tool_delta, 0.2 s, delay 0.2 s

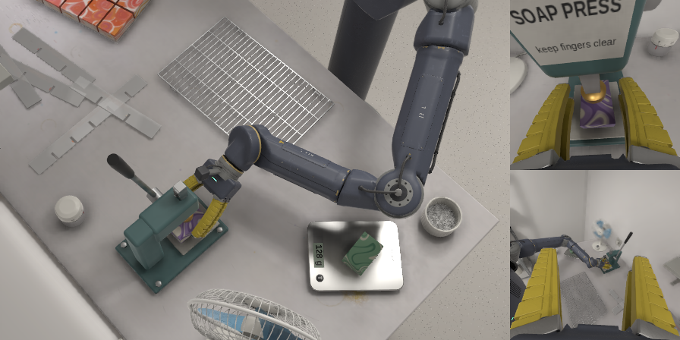R -44 840 1010, 22 28 -94, -97 -3 -23, 110. L -123 1422 486, -65 45 -61, -69 0 72, 77. Camera 1488, 3 92 40, 100 -3 0

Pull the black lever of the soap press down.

L493501462500500500499
